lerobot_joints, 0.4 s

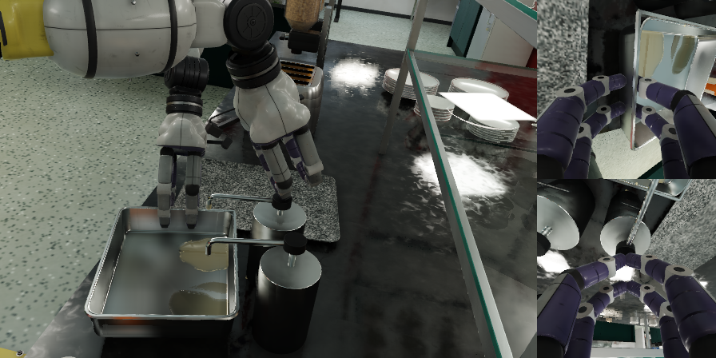R joints 119 -8 -119 45 -53 66 104, 936 138 1147, 35 22 -91, -54 84 0, 0, tips 29 -11 233, 29 8 233, -29 10 233, -29 -9 233. L joints 120 47 -123 113 -62 39 -22, 686 156 972, 18 -56 -81, 25 -77 59, 1, tips 29 13 233, 29 -13 233, -29 -13 233, -29 13 233. Torso joints 588. Camera 1007 -610 1606, -14 84 -53, 97 23 11
{"right_j1.pos": 118.8, "right_j2.pos": -8.1, "right_j3.pos": -119.2, "right_j4.pos": 44.9, "right_j5.pos": -52.8, "right_j6.pos": 65.8, "right_j7.pos": 103.8, "right_grip.pos": 0, "right_thumb_x.pos": 28.9, "right_thumb_y.pos": -10.7, "right_thumb_z.pos": 233.3, "right_index_x.pos": 29.5, "right_index_y.pos": 8.2, "right_index_z.pos": 233.4, "right_middle_x.pos": -29.5, "right_middle_y.pos": 9.6, "right_middle_z.pos": 233.5, "right_ring_x.pos": -29.5, "right_ring_y.pos": -9.5, "right_ring_z.pos": 233.4, "left_j1.pos": 120.0, "left_j2.pos": 46.8, "left_j3.pos": -123.4, "left_j4.pos": 112.6, "left_j5.pos": -61.5, "left_j6.pos": 38.8, "left_j7.pos": -22.1, "left_grip.pos": 0, "left_thumb_x.pos": 29.5, "left_thumb_y.pos": 13.4, "left_thumb_z.pos": 233.5, "left_index_x.pos": 29.5, "left_index_y.pos": -13.0, "left_index_z.pos": 233.0, "left_middle_x.pos": -29.5, "left_middle_y.pos": -13.1, "left_middle_z.pos": 233.0, "left_ring_x.pos": -29.5, "left_ring_y.pos": 13.2, "left_ring_z.pos": 233.0, "t1.pos": 587.9}

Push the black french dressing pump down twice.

{"right_j1.pos": 120.5, "right_j2.pos": -9.2, "right_j3.pos": -117.3, "right_j4.pos": 39.9, "right_j5.pos": -51.8, "right_j6.pos": 70.4, "right_j7.pos": 101.5, "right_grip.pos": 0, "right_thumb_x.pos": 29.1, "right_thumb_y.pos": 1.2, "right_thumb_z.pos": 227.5, "right_index_x.pos": 29.5, "right_index_y.pos": -10.8, "right_index_z.pos": 223.5, "right_middle_x.pos": -29.5, "right_middle_y.pos": -9.4, "right_middle_z.pos": 223.5, "right_ring_x.pos": -29.5, "right_ring_y.pos": 9.5, "right_ring_z.pos": 223.4, "left_j1.pos": 119.4, "left_j2.pos": 48.0, "left_j3.pos": -123.0, "left_j4.pos": 113.1, "left_j5.pos": -61.3, "left_j6.pos": 37.7, "left_j7.pos": -23.0, "left_grip.pos": 0, "left_thumb_x.pos": 29.4, "left_thumb_y.pos": -5.5, "left_thumb_z.pos": 224.4, "left_index_x.pos": 29.5, "left_index_y.pos": 11.0, "left_index_z.pos": 222.6, "left_middle_x.pos": -29.5, "left_middle_y.pos": 14.2, "left_middle_z.pos": 219.9, "left_ring_x.pos": -29.5, "left_ring_y.pos": -15.8, "left_ring_z.pos": 218.1, "t1.pos": 588.0}
